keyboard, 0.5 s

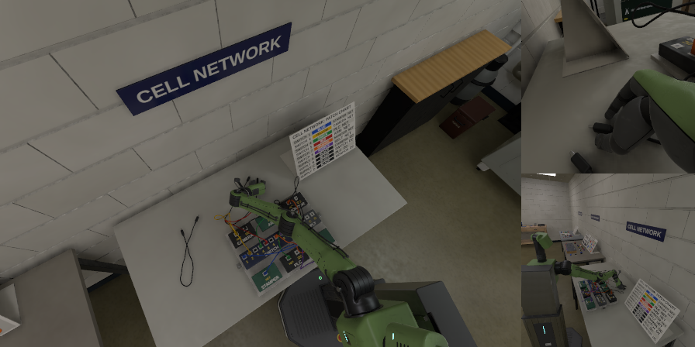R 11 1252 533, -1 73 68, 100 0 1, 14, tips 15 26 124, 15 68 126, 7 43 74, -10 41 66. Base. Camera 2116, 2 91 42, 100 -2 0

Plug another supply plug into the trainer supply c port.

> f1 x8 thumb 0 5 0 index 1 -7 -1
